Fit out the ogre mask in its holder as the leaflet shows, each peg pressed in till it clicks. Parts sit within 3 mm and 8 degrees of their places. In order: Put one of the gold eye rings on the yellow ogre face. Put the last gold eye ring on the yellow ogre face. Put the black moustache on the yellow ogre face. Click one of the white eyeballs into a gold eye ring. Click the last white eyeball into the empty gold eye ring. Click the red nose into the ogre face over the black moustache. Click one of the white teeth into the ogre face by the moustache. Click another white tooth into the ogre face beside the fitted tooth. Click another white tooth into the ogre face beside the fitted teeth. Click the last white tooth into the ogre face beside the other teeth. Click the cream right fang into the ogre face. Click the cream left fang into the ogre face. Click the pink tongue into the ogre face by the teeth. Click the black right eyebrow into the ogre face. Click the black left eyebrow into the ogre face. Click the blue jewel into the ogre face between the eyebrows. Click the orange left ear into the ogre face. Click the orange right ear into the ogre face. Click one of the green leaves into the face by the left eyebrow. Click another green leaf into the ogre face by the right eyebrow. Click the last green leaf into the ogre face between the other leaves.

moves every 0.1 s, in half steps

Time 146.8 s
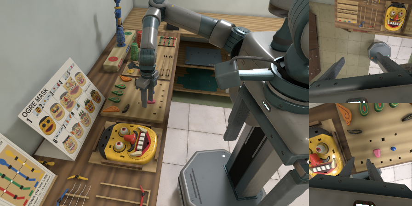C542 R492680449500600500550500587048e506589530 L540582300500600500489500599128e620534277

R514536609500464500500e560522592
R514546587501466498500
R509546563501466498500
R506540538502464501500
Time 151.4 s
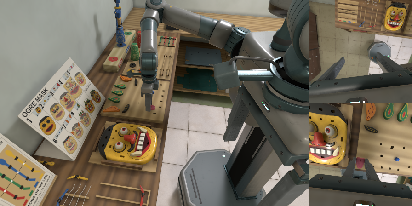C542 R494680439500600501515499599034e500588517 L540582299500600500489500599128e620534277

R500500366e454506373
R500500366e462506369
R500500366e470506368
R501504372e477512376
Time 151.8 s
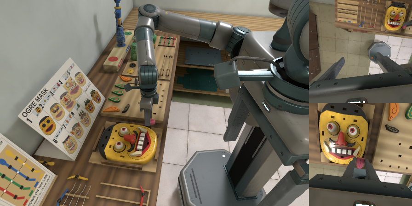C542 R494680416500600501515499599034e493588494 L540582299500600500489500599128e620534277

R502512383e484516387
R501524407e490524409
R500534434e493528437
R501534466
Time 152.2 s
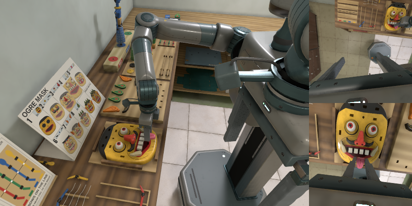C542 R494684395501600501515499599034e491592476 L540582299500600500489500599128e620534277

R501528486
R501516498
hold
hold
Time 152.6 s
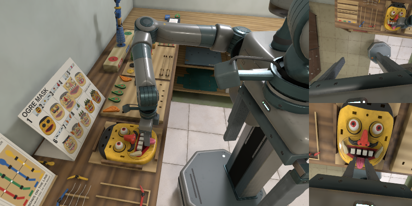C542 R494688393500600500515500599034e490594474 L540582300500600500489500599128e620534277

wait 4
R502498504
hold
hold
hold
R502502501
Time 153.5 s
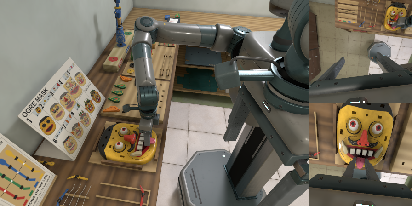C542 R494688393500600500515500599034e490594474 L540582299500600500489500599128e620534277

R502506501
R502510501
R500510503
hold
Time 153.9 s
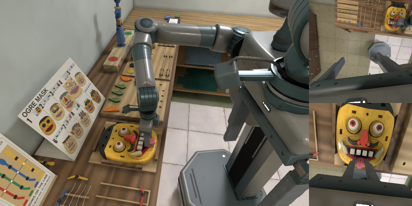C542 R494690393500600500515500599034e490595474 L540582299500600500489500599128e620534277

hold
R503500502
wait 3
R502502501
R502506501
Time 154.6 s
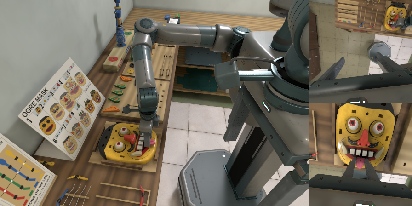C542 R494690393500600500515500599034e490596474 L540582299500600500489500599128e620534277

R502508501
R502506501499500502510
R502502501499500502507
hold
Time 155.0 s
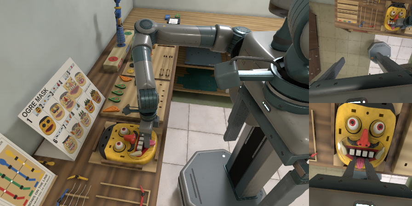C542 R494692393500600500515500599034e490597474 L540582299500600500489500599128e620534277

hold
hold
hold
hold
R503488502
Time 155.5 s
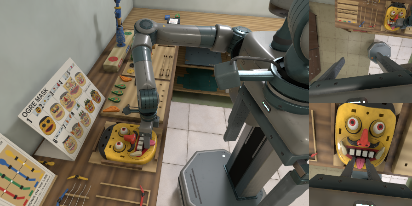C542 R494692393500600500515500599041e490597474 L540582299500600500489500599128e620534277

R503480502
R500476503
R500482503
hold
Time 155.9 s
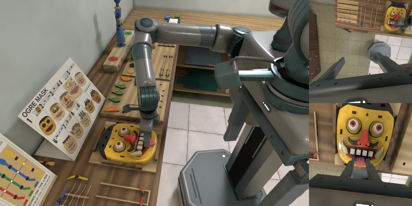C542 R494689393499600500515500599041e490595474 L540582299500600500489500599128e620534277

R503496502
R503500502
R503500502500500500465
hold
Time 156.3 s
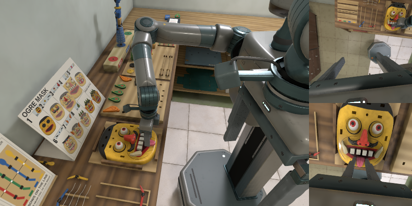C542 R494689393500600500515500599037e490595474 L540582299500600500489500599128e620534277

hold
hold
R502500501
R502506501
R502516504
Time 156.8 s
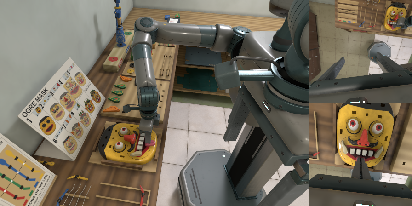C542 R494689393500600500515500599003e490595474 L540582299500600500489500599128e620534277

R505530506
R504536508
hold
hold
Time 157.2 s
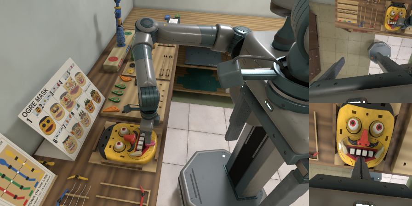C542 R494690393499600499515501599003e490596475 L541582300500600500489500599128e620533277

hold
hold
R504534508501500498500
R504516511
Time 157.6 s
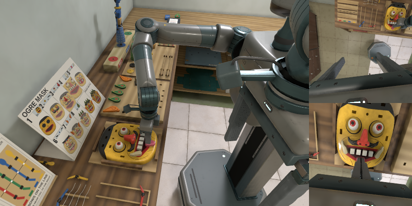C542 R494690393499600499515501599003e490596475 L541582299500600500489500599128e620534277

R502486514501496498500
R498460532501494498500
R493440555500492500500e507456553
R489438583500492500507e511454577
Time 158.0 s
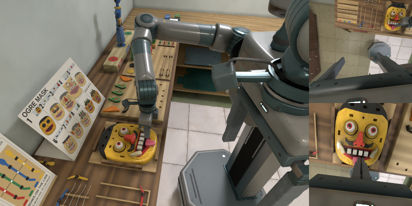C542 R493684399500600500512500599005e491593479 L540582299500600500489500599128e620534277

R485454607500492500500e516466603
R480472627500492500514e521484623
R476484636500492500500e528492630
R475494640500492500514e535498628
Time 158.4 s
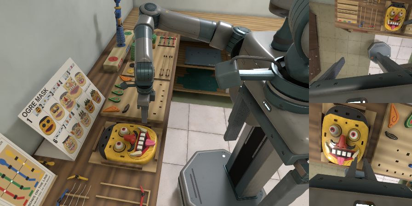C542 R489679420500600499507501600037e494588500 L540582300500600500489500599128e620534277

R478498640501492498500
R478498640501492498514
R478498640501492498500
R478500640502492501514e559506614
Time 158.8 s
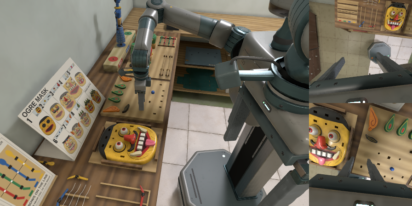C542 R485679444500600499502501600065e502589522 L540582299500600500489500599128e620534277

R478500640502492501500e564504607
R476500638502492501513e567508603
R476498638500492500500e571510595
R475500640501492498500
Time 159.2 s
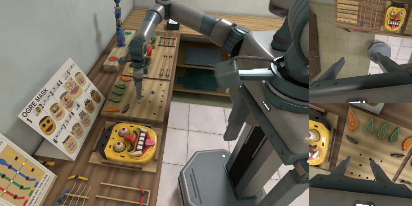C542 R480679468500600499497501600079e514590541 L540582300500600500489500599128e620534277

R477500641503492500500
R478502640502492501500
R479508638502492501500e568516565
R478518632502492501500e561518555
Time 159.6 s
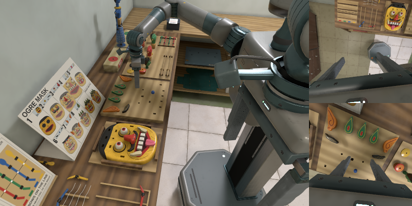C542 R475680492500600499492501600079e527593556 L540582300500600500489500599128e620534277

R479530625502492501500e553522546
R482540608502492501500e540526533
R486546583502494501500e527522521
R493546555502494501500
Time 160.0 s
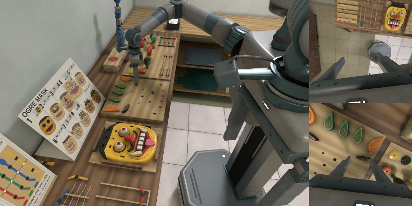C542 R472687510500600499487501599079e535597563 L540582300500600500489500599128e620534277

R497536530502492501500
R499522512
hold
R502502501500498500500
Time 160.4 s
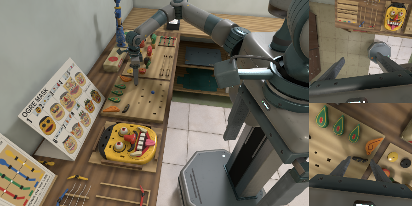C542 R471691513500600500484500599079e536599563 L540582300500600500489500599128e620534277

hold
hold
hold
R501508498
R501518498500500500493
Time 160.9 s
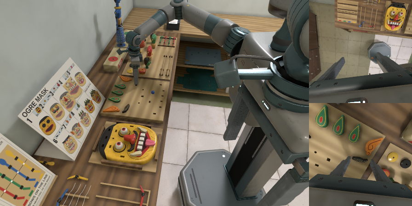C542 R471691513500600499484501599079e536599563 L540582300500600500489500599128e620534277

R501522498
R501520498
hold
hold
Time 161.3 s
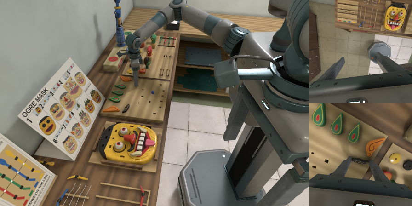C542 R471695512500600500484501599072e535601563 L540582300500600500489500599128e620534277

hold
R502498501500500500495
R502500501
R502500501500500500490
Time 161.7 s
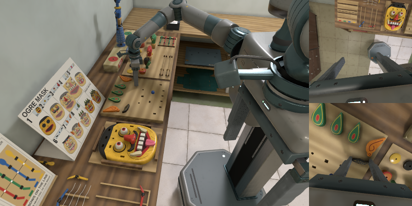C542 R471695512500600499484501599067e535601563 L540582300500600500489500599128e620534277

R502500501502500501490
R503500500502500501490
hold
hold
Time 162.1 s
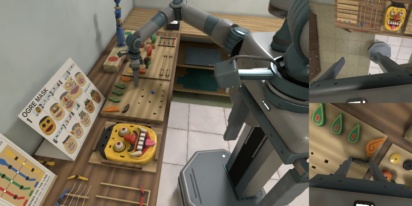C542 R471695512500600500484500599066e535601563 L540582300500600500489500599128e620534277

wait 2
R502490501
R503476500
R501452496
R500434487
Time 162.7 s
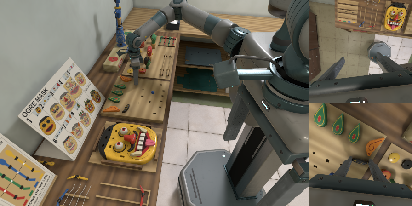C542 R471692512500600500484500599066e535600563 L540582300500600500489500599128e620534277

R493426459
R488426427e459460465
R483440398
R479454380
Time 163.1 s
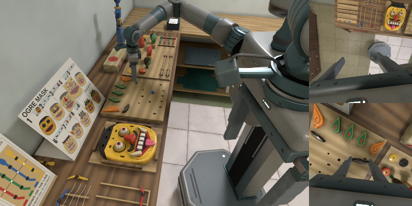C542 R469680502500600500484500599066e530594559 L540582300500600500489500599128e620534277

R478474372
R478484369
R479492367e419486409
R479496367497500500500e422488404
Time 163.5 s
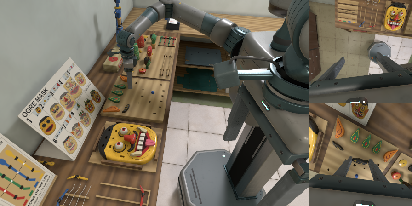C542 R465677480500600501484499599066e516591545 L540582300500600500489500599128e620534277

R479498367e426490400
R478498369
R477498366
R477498366
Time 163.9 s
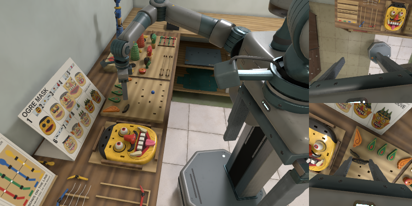C542 R462676456501600500484500599066e504589527 L540582300500600500489500599128e620534277

R479498367
R478498369e451500381
R478500369
R478502369
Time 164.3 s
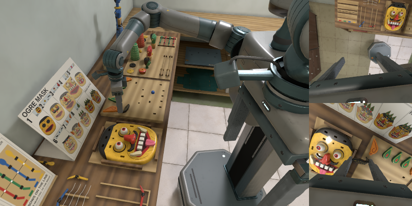C542 R458676433501600500484500599066e496589507 L540582300500600500489500599128e620534277

R480512376
R482524390
R488542425
R493552459
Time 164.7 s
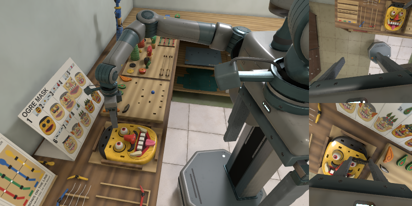C542 R454680413501600500484500599066e491593488 L540582299500600500489500599128e620534277

R497548488
R501536498
R503518502
R503508502
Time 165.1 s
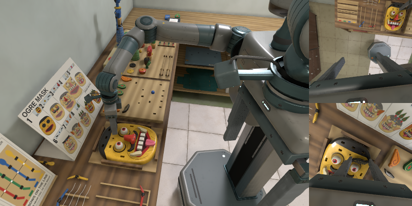C542 R454687411500600500484500599066e491598486 L540582300500600500489500599128e620534277

hold
hold
hold
R502502504
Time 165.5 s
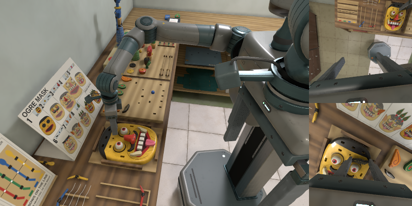C542 R454688411500600500484500599066e491598486 L540582299500600500489500599128e620534277

R502504504
R503508502
R502510501
hold
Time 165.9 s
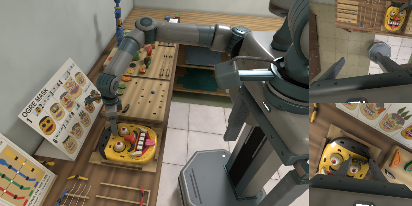C542 R454689412500600500484500599066e491599486 L540582299500600500489500599128e620534277

hold
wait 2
R502504501
R502508501
R502508501
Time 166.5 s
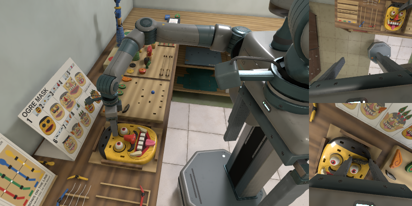C542 R454691412500600500484500599066e491600485 L540582299500600500489500599128e620534277

R502506501500500500510
R502502501500500500505
R502498504
R502488504
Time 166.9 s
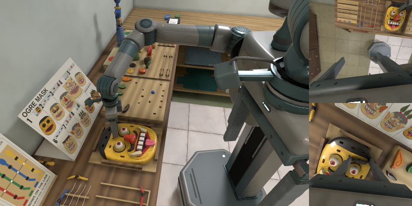C542 R454692411500600500484500599071e490600485 L540582299500600500489500599128e620534277

R502478504e499486494
R502476501
R503480500
R504488498
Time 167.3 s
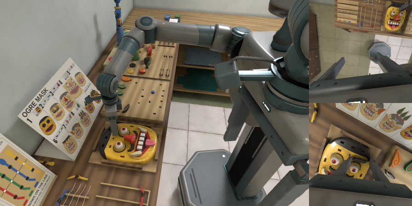C542 R454688412500600500484500599071e491598485 L540582299500600500489500599128e620534277

R507496498
R507500498
hold
hold
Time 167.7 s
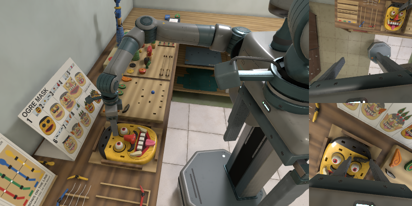C542 R455688411500600500484500599071e491598485 L540582299500600500489500599128e620534277

R502498501500500500460
R502498501500500500460
R502498501500500500460
R503498502500500500475
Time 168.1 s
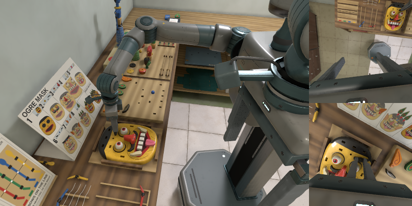C542 R455688411500600500484500599020e491598485 L540582299500600500489500599128e620534277

hold
hold
hold
R500504503
R500510503
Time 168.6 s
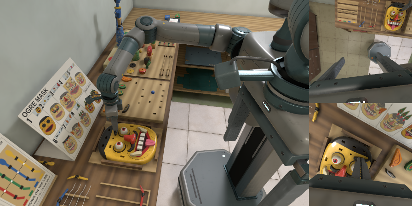C542 R455688411500600500484500599003e491598485 L540582299500600500489500599128e620534277

R505526504
R506536505
R508540506
hold
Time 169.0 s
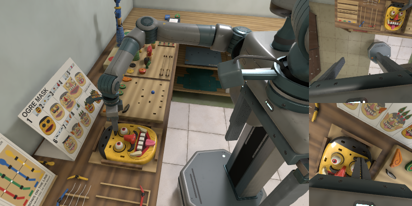C542 R455689411499600500484500599003e491599485 L541582300500600500489500599128e620534277

hold
hold
hold
R505506509501510498500
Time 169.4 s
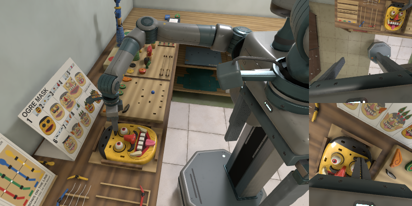C542 R455689411499600500484500599003e491599485 L541582299500600500489500599128e620534277

R505476516501520498510
R509458537500528497500
R512444560498530499540
R519452586499530502535e517460579
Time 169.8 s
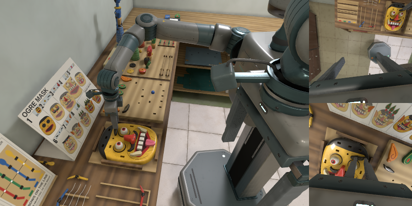C542 R455685416500600500497500600042e491595491 L539582299500600500489500599128e620534277

R525466605500530500537
R525486615500530500500
R525502618500530500500
R524518612500528500500
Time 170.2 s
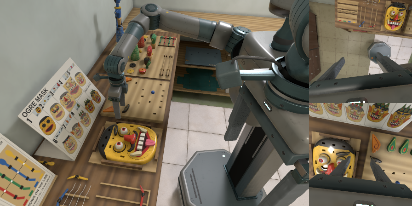C542 R459681435499600500515500599079e496591508 L540582299500600500489500599128e620534277

R522530603501528498500
R519540580500528497500
R513544558501530498500e515518537
R509540535500530500500
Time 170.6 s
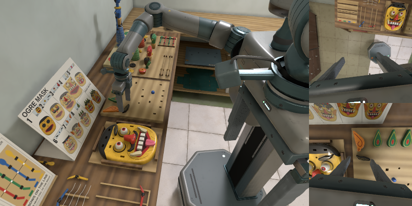C542 R462687450500600500532500595079e501594521 L540582300500600500489500599128e620534277

R505530516500528500500
R502516507500518500500
R503506502
hold
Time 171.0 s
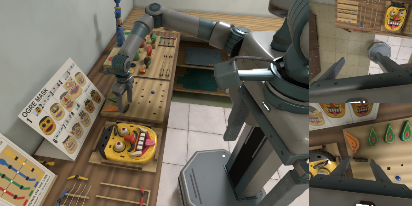C542 R462691452500600500544500590079e501595522 L540582300500600500489500599128e620534277

hold
R502498501
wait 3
R501498498
hold
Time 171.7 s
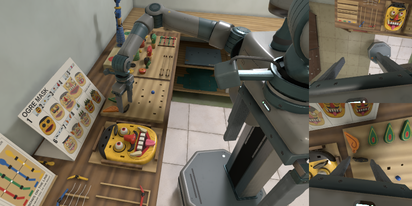C542 R462691452500600500544500590079e501595522 L540582300500600500489500599128e620534277

hold
hold
hold
R502510504500502500500
R502518504500502500493
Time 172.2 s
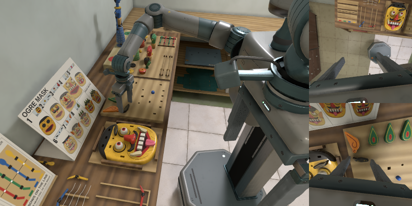C542 R462691451500600500544500590079e501595522 L540582300500600500489500599128e620534277

R500524503
R502518501
R502512501
hold
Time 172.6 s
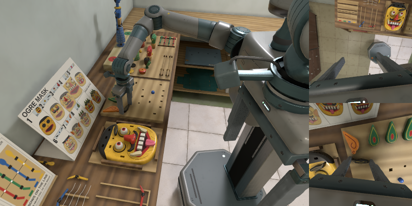C542 R462695452500600500545500590072e501597521 L540582300500600500489500599128e620534277

hold
R502498501500500500495
hold
R502500501
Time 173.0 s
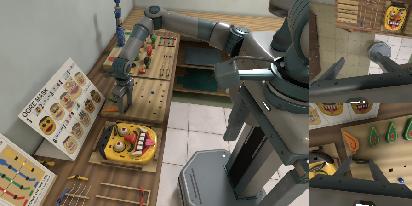C542 R462695452500600500545500590067e500597521 L540582300500600500489500599128e620534277

R502500501499500502497
hold
R502500501500500500490
R502500501500500500490
